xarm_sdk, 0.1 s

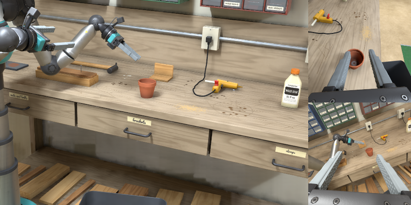R 384 -81 354, 12 98 -14, 90 -17 -40, 80. L 434 411 179, 82 7 -57, 18 -97 14, 42. Camera 1138 -1207 661, -33 87 -36, 93 37 5
right.set_servo_cartesian([384.4, -81.0, 353.6, -109.1, -64.7, 10.4])
right.set_gripper_position(850)
left.set_servo_cartesian([434.4, 411.0, 178.6, 165.9, -53.8, 21.9])
left.set_gripper_position(446)

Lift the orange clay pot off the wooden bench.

left.set_servo_cartesian([450.8, 400.5, 146.9, 175.1, -46.4, 13.8])
